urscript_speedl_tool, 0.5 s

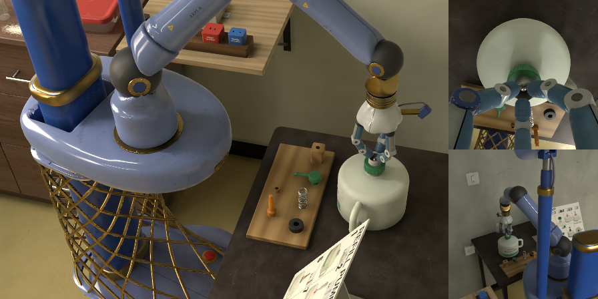R 230 1153 1105, 0 100 -1, -55 0 -83, 12, tips 0 -14 146, 12 7 146, -13 7 146. Base. Camera 1328, -6 71 70, 100 9 0

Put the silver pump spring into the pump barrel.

speedl(in_tool([-0.015, 0.012, -0.020, 0.05, 0.12, 0.04]), a=5)
rq_move(187)
set_thumb([0.000, -0.025, 0.002])
set_index([0.020, 0.010, 0.002])
set_middle([-0.018, 0.013, 0.002])
set_base([0.000, 0.000, 0.000])
